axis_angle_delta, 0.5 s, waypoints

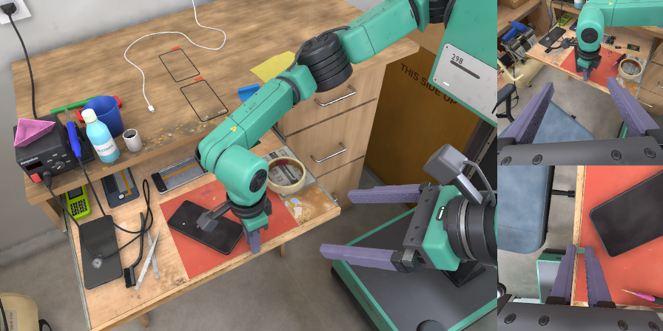R 557 -83 13, 0 0 -100, -1 -100 0, 14. L 490 89 274, 40 -70 -59, -85 -52 5, 80. Camera 690 277 686, -25 -62 -75, -89 45 -8

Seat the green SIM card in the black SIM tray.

right position: 0.0 0.0 0.6; rotation: 0.00 0.02 -1.00 7.0
left position: 0.0 0.0 0.0
